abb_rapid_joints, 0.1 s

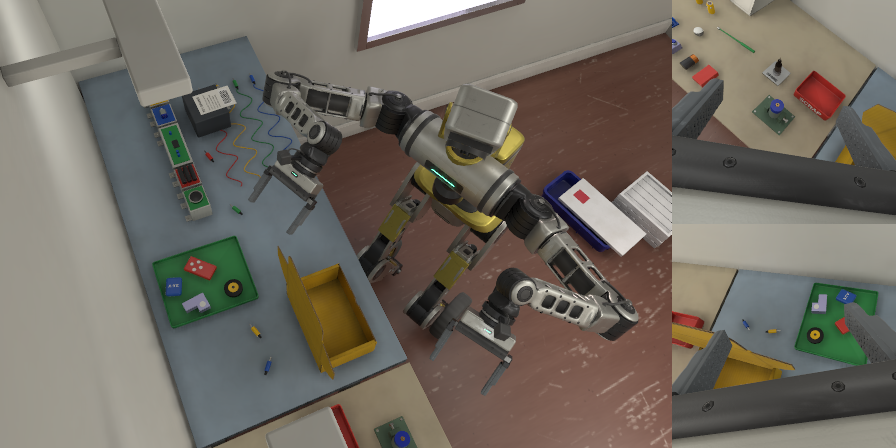R joints 103 52 -67 118 -116 90 59, 505 -202 343, 81 2 -59, 3 -100 0, 110. L joints 109 71 -74 118 -112 85 52, 492 331 342, 80 12 -59, 15 -99 0, 110. Torso joints 335. Base. Camera 956 317 1575, -38 -28 -88, -68 73 6
T_ROB_R: MoveAbsJ [102.7,52.5,-67.2,117.7,-115.8,90.0,58.9], vmax, fine, tool0;
T_ROB_R: g_MoveTo 110.0;
T_ROB_L: MoveAbsJ [108.7,71.3,-73.8,117.7,-112.4,85.0,52.0], vmax, fine, tool0;
T_ROB_L: g_MoveTo 110.0;
Set_torso [335.1];
Set_base [0.0,0.0,0.0];

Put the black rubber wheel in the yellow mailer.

T_ROB_R: MoveAbsJ [102.8,52.8,-67.0,118.1,-115.5,90.1,59.0], vmax, fine, tool0;
T_ROB_L: MoveAbsJ [108.9,71.2,-73.7,118.0,-112.4,85.3,52.2], vmax, fine, tool0;
Set_base [30.6,0.4,1.2];
